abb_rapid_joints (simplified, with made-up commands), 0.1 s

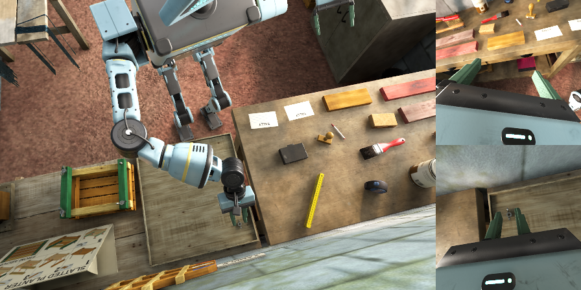R joints 121 20 -99 74 -128 66 77, 734 -138 60, 63 -12 -77, -18 -98 0, 28. L joints -6 29 91 137 98 -88 133, 255 520 183, 81 -11 -58, -39 -84 -39, 110. Torso joints 313. Base. Camera 730 -250 964, -28 17 -94, 44 90 3
T_ROB_R: MoveAbsJ [121.3,20.5,-99.5,74.4,-128.2,65.9,76.5], v10, fine, tool0;
T_ROB_R: g_MoveTo 27.5;
T_ROB_L: MoveAbsJ [-6.2,29.0,90.7,137.0,97.6,-88.2,133.1], v10, fine, tool0;
T_ROB_L: g_MoveTo 110.0;
Set_torso [312.5];
Set_base [0.0,0.0,0.0];

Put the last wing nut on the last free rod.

T_ROB_R: MoveAbsJ [121.1,20.3,-99.5,73.9,-128.3,65.7,76.5], v20, fine, tool0;
Set_base [-0.2,-0.1,0.0];
